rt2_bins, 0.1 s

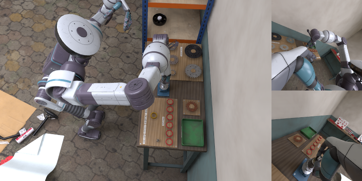R 635 31 950, 1 1 -100, 24 -97 -1, 6, tips 25 39 133, 27 77 135, 9 56 78. L 296 268 1151, -40 -86 -32, -92 35 20, 119, tips 21 14 152, 30 -130 154, 6 -130 154. Base. Camera 604 -826 2341, -9 47 -88, 99 14 -2

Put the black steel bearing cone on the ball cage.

0 128 128 128 128 128 129 245 127 126 129 127 130 129 128 128 128 128 128 128 128 128 128 0 128 128 128 128 128 128 128 128 128 128 128 128
